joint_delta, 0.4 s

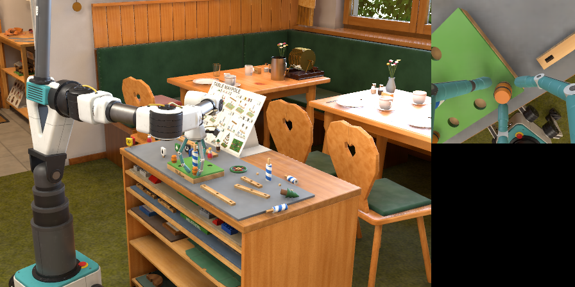R joints 100 87 -96 113 -89 81 15, 436 -383 817, 6 8 -99, -98 -17 -7, 37, tips 0 -25 199, 22 13 199, -22 13 199. Torso joints 246. Base. Camera -986 -1862 1628, 68 66 -32, 69 -72 0

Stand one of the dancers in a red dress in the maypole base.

R540493557497539588508501t500500500i499500500m500500500 B500500500
